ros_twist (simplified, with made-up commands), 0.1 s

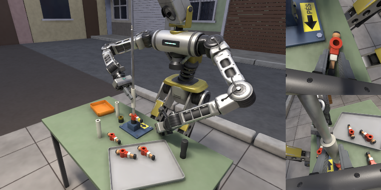R 358 -38 835, 0 82 -58, 100 0 0, 23. L 268 90 641, -29 -64 -71, -91 41 0, 24. Base. Camera 913 600 1224, -64 -65 -41, -71 70 1

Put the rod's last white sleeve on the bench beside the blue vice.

right_twist: {linear: {x: 0.001, y: -0.001, z: 0.225}, angular: {x: 0.00, y: 0.00, z: 0.00}}
right_gripper: {position: 0.018}
left_twist: {linear: {x: 0.000, y: 0.000, z: 0.009}, angular: {x: 0.00, y: 0.00, z: 0.00}}
left_gripper: {position: 0.046}
cmd_vel: {linear: {x: 0.000, y: 0.000}, angular: {z: 0.00}}
